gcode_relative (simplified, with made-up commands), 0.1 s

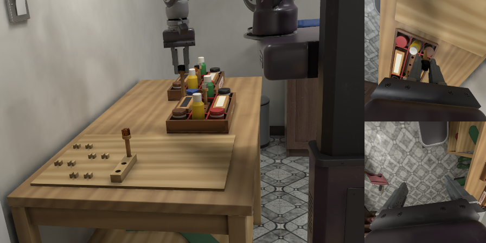R 311 -159 354, 0 0 -100, 0 100 0, 94. L 272 439 206, -2 0 -100, -8 100 0, 22. Base. Camera -994 297 480, 94 11 -33, 9 -99 -8

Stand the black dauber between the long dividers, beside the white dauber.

T2 G91 G1 X19.5 Y-8.2 Z-8.7 A0.0 B0.0 C0.0 S0.3
